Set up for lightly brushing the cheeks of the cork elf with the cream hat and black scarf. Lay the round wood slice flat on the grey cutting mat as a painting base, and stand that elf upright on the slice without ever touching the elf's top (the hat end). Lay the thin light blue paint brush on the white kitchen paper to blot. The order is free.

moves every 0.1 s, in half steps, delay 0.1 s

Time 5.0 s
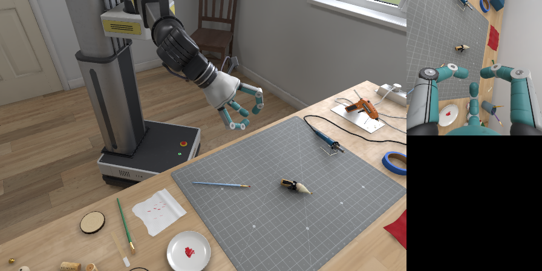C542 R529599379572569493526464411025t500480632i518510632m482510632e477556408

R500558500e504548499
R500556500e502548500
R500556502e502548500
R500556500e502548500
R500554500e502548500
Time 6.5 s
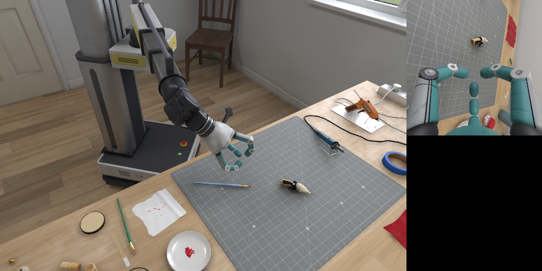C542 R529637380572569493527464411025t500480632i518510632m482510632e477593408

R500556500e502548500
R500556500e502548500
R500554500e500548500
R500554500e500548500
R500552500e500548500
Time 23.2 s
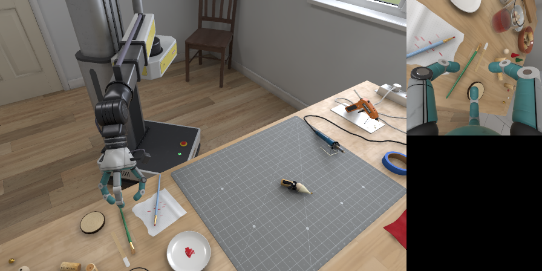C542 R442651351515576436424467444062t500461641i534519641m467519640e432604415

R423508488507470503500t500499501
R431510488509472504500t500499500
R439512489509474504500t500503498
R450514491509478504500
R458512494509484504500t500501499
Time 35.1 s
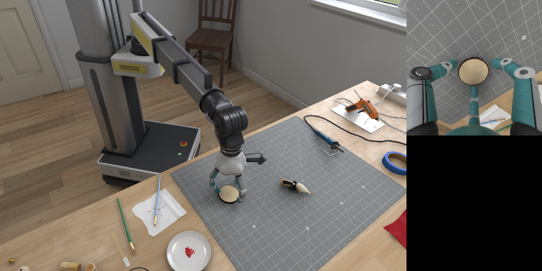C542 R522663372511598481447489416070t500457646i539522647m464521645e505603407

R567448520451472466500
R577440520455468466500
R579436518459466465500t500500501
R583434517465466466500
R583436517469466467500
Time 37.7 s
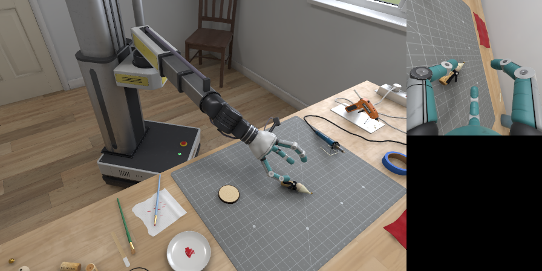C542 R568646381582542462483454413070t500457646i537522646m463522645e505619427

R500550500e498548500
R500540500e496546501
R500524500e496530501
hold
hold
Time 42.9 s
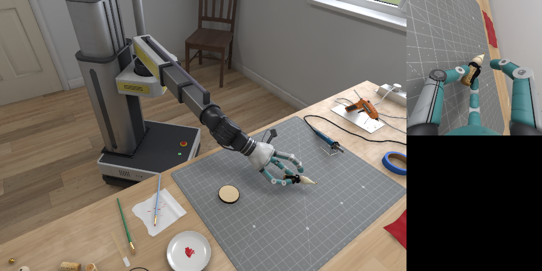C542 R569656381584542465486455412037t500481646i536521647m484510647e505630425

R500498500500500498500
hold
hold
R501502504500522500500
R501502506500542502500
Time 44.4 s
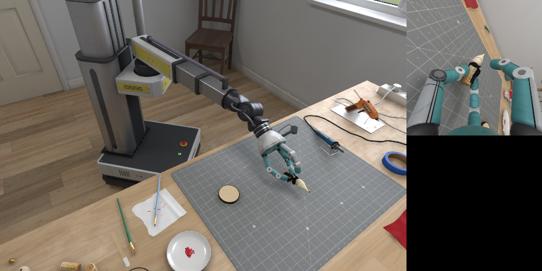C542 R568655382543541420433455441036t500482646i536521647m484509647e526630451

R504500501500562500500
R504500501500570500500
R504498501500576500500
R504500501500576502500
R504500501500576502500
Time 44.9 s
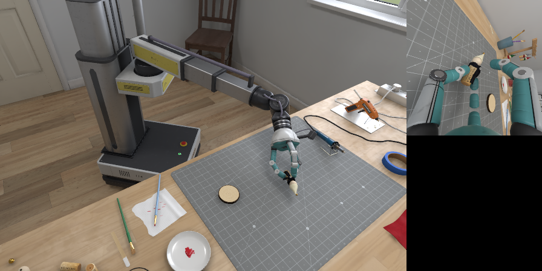C542 R568655383495541409412455484036t500482646i536521647m484509647e552630455

R506502501502576502500
R504506499504570499500
R504514499508564497500
R500520498511554494500
R501528496512544490500
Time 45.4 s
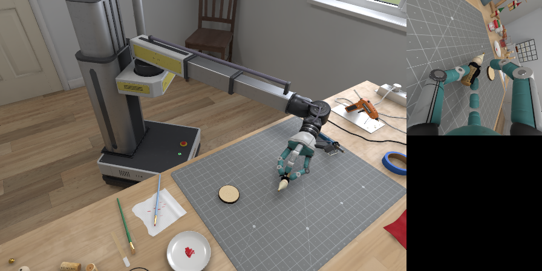C542 R568656383444543429418455537036t500482646i536521647m484509647e582630443

R499532496512530488500
R498532498512516488500
R496522499508506490500
R498510500505502495500
hold
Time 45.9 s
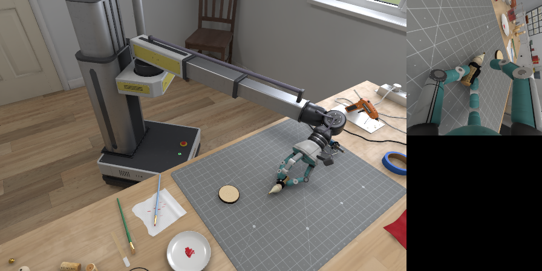C542 R567663383434554448425458551036t500482646i536521647m484509647e588630432

hold
hold
Rt500497499i497498501m497502500
Ri497499501
Rt500496499i497499501
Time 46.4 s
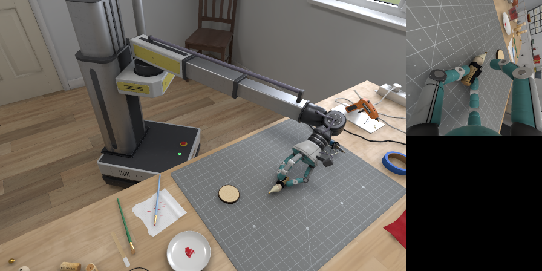C542 R567664383434555448425458551036t500482646i536521647m485509646e588630431

Rt500496499i497499501m497501499
Rt500494501i497498501m497501500
Rt500492502i497498501m496501500
Ri496497500m496502500
Ri495497500m496502500
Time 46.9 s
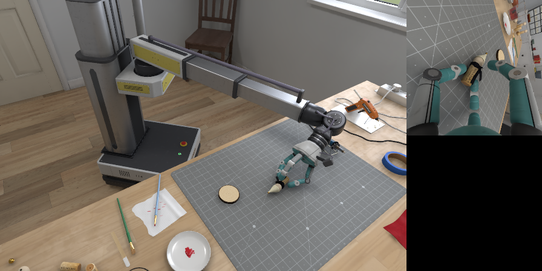C542 R567664384434555448425458551041t500474646i531518649m480512646e588630432

Ri495497499m496503500
Ri495497499m496502500
Rt500498500i495497499
Ri496498500
Rt500497501i496498500m499500501
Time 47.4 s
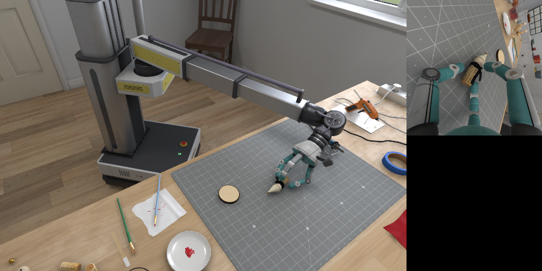C542 R567664384434555448425458551042t500470646i525514648m474515646e588630431

R500488500495498505500i496498500
R502464502487494517500i495497499
R503446504480480522500t500499500i495497499
R499440504476460523500t500501500
R493450505481440516500t500502499
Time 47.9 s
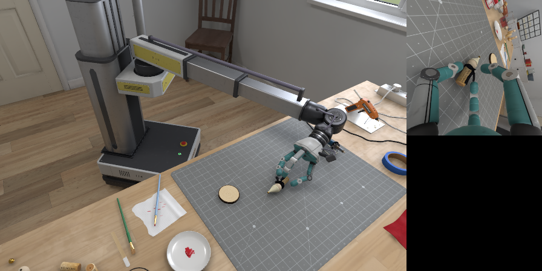C542 R568658383433545441426456550040t500468647i519511647m473515647e589630436

R491468506488428510500
R491486504492422503500
R488494502496420501500
R488498500498420500500
R489498498500420500500
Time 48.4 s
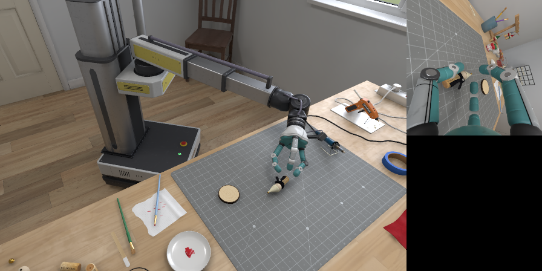C542 R567650383476533409412453506037t500470646i517510647m473515647e562630455

R491500498500424498500
R491500498500432498500
R491500498500438498500
R493498495500448498500
R493498497500460498500
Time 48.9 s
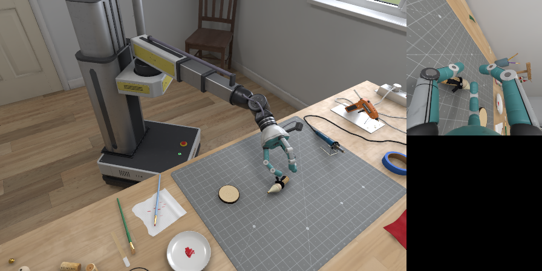C542 R566650383533534412425452454037t500470646i517510647m473515647e529630456

R497500496500468500500
R497500496500470500500
R495500495500472500500
R495500497500472500500
R498500498500470500500
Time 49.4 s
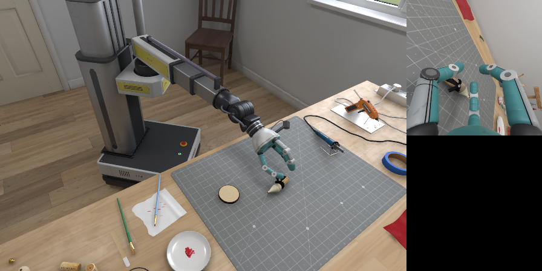C542 R566650383557533425441453434037t500470646i517510647m473515647e515630449

R500500498500466500500
R499498496500466500500
R497498496500466500500
R497500496500458500500
R497500492500442500500
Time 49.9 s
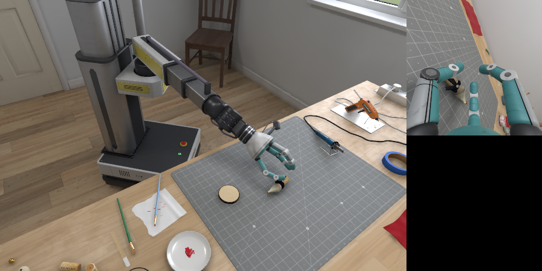C542 R566650382573533441459453422037t500470646i517510647m473515647e506630439

R498500488500428500500
R498502488500420500500
R498504490500420502500
R498506490501420504500
R500508490499422504500
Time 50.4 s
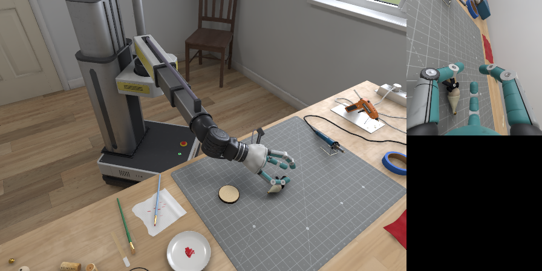C542 R565651382594534494511453413037t500470646i517510647m473515647e497630409

R500508490499428504500
R501510492499436504500
R501510494499444506500
R503510493499452504500
R503508495499460504500
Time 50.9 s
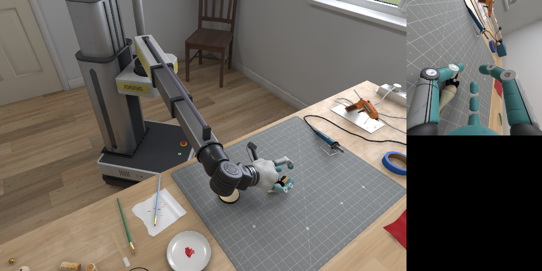C542 R565652381583537542556453432037t500470646i517510647m473515647e506630377

R504506497498472502500
R502504500498486502500
hold
hold
R500500500500500500500
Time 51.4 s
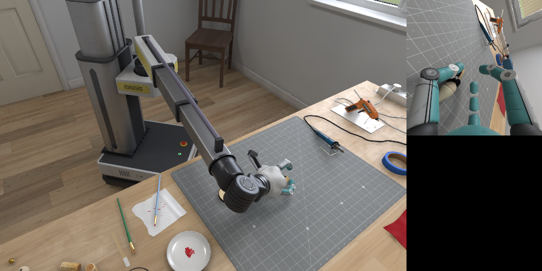C542 R565654381569539561572454448037t500470646i517510647m473515647e513630367

hold
R498512502497500505500
R497526505492502512500
R497534507488502514500
R499534504486502515500
R500530502488500512500
R502524500492500510500
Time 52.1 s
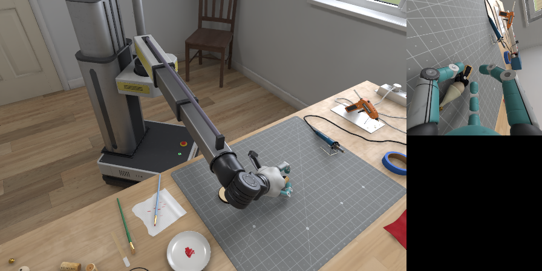C542 R564660382566549557575457451037t500470646i517510647m473515647e514630370

R500514500495500507500
hold
hold
hold
hold
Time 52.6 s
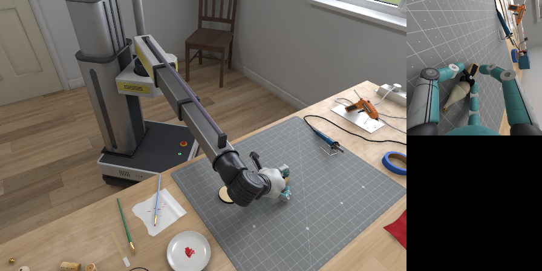C542 R564663382563554555578459452037t500470646i517510647m473515647e515630371

hold
Rt500503502m503499501
hold
Rt500504501
Rt500507499m504498500
Rt500507499m505497499
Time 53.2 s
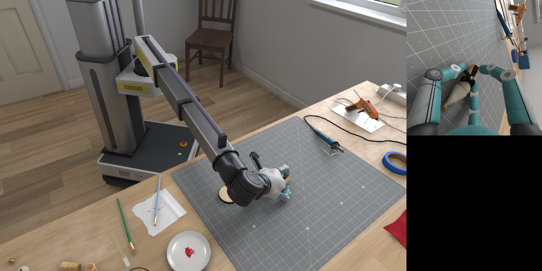C542 R564663382563554555578459452034t500473648i517510647m476514648e515630371

Rt500507499
Rt500507499m505497499
Rt500508498
Rt500510497
Rt500510496
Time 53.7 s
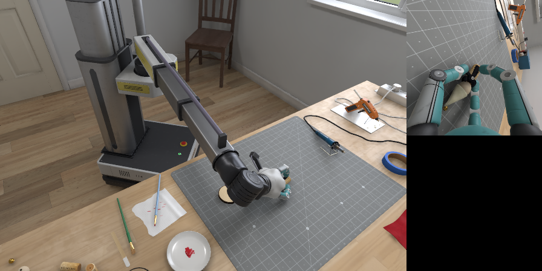C542 R564663382563554555578459452029t500479648i517510647m478515648e515630371

hold
Rt500506496
hold
Rt500497500m504492498
Rt500495502
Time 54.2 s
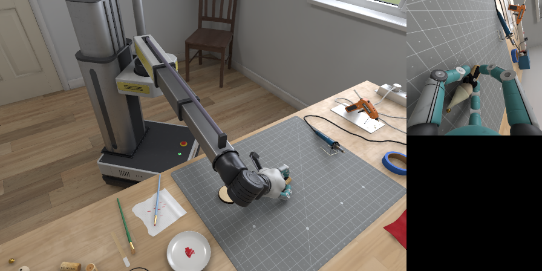C542 R564663382563554555578459452027t500482646i517510647m477517649e515630371

Rt500495502
Rt500499501m504494498
Rt500505499m503495498
Rt500509498m503495498
hold
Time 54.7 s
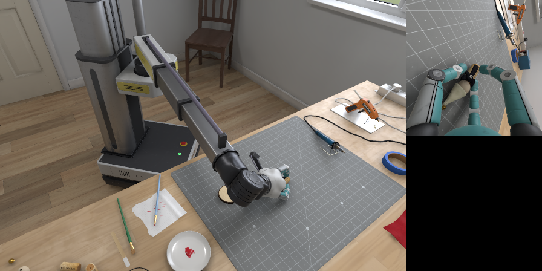C542 R564663382563554555578459452030t500475648i517510647m479512648e515630371

hold
Rt500505497m504494498
hold
Rt500505497
Rt500508496
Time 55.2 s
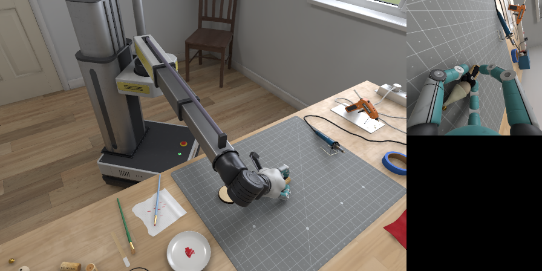C542 R564663382563554555578459452029t500479647i517510647m477513648e515630371

Rt500509496m504493498
Rt500510496
R500490500e500492500
R500476500e500476500
R500458500e500462500
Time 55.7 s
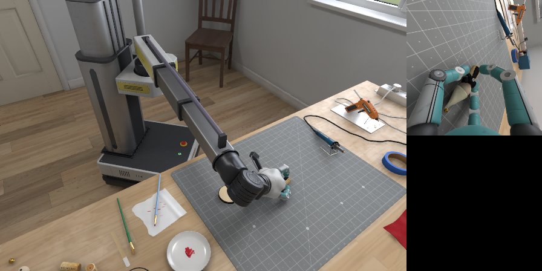C542 R564663382563554555578459452028t500482646i517510647m475514649e515629371

R500446500e498454498
R500436500e495450497
R500440500e498452498
R500446500e500452500
R500446500e500452500
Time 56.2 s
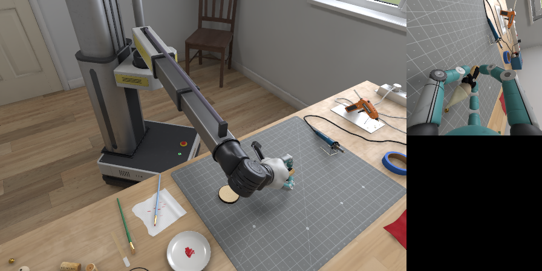C542 R564651382564553556577458452028t500482646i517510647m475514649e515618371

R500446500e500452500
R500454500e500452502
R500468500e503462504
hold
hold
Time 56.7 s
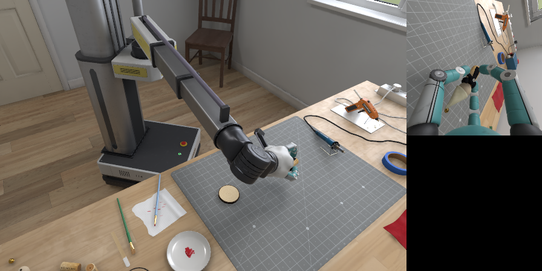C542 R564640382563554555577458452028t500482646i517510647m475514649e515606371

hold
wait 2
R500498500
R500490500e500492500
R500484500e500484500
R500484502e500484502
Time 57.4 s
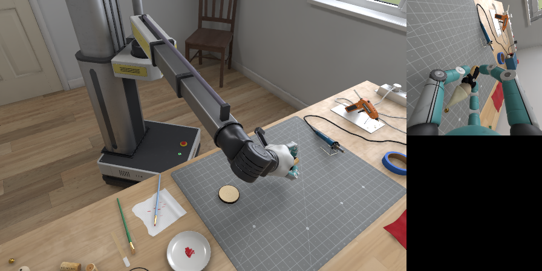C542 R564639382563554555577459452028t500482646i517510647m475514649e515605371

hold
hold
hold
R487502498488500492500
R475506498474502482500
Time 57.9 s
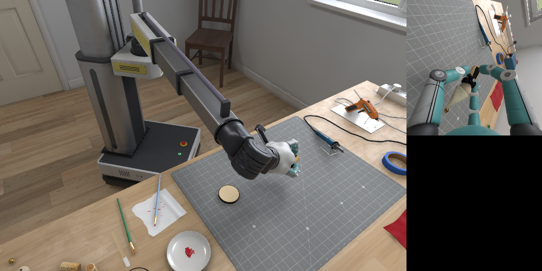C542 R564637382563555555578459452028t500482646i517510647m475514649e515603371

R461508499459502477500
R455510500451502475500
R453512501443502476500
R451514501439502481500
R451516499437500487500
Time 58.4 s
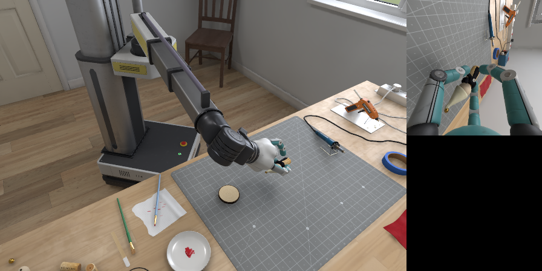C542 R556639381574558535567432471028t500482646i517510647m475514649e501603383

R451516499435498492500
R453516499435498498500
R453516499436496504500
R455518498437496512500
R455520496438494518500
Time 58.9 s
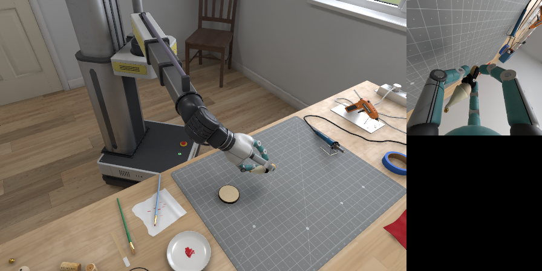C542 R544643380576564502564424514028t500482646i517510647m475514649e488603403

R457520498439492523500
R457520496442492529500
R457520496447490534500
R456522494450488540500
R458524494457486545500
